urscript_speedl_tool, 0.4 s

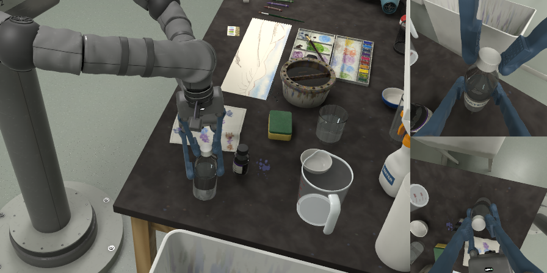R 29 873 865, 12 99 -1, -99 12 -10, 28. L 30 963 869, 14 58 -81, -98 0 -18, 58. Camera 1042, 2 70 72, 100 -3 0

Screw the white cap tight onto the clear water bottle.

speedl(in_tool([-0.003, -0.001, 0.006, -0.20, -0.05, 0.00]), a=5) # right
rq_move(255) # right
speedl(in_tool([0.000, 0.000, 0.000, 0.00, 0.00, 0.00]), a=5) # left
rq_move(154) # left
